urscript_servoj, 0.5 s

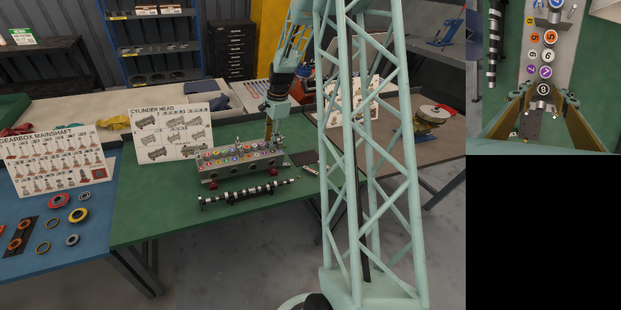R joints 16 44 101 0 36 73, 791 -218 961, 0 0 -100, 100 1 0, 48. Torso joints 186. Base. Head -16 43. Camera 60 187 1621, 70 -20 -68, -27 -96 0
servoj([0.2803, 0.7609, 1.7558, 0.0038, 0.6260, 1.2803])
rq_move(185)
set_torso([0.186])
set_base([0.000, 0.000, 0.0000])
set_head([-0.2786, 0.7526])

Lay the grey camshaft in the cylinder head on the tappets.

servoj([0.2784, 0.7132, 1.7480, 0.0036, 0.6809, 1.2827])
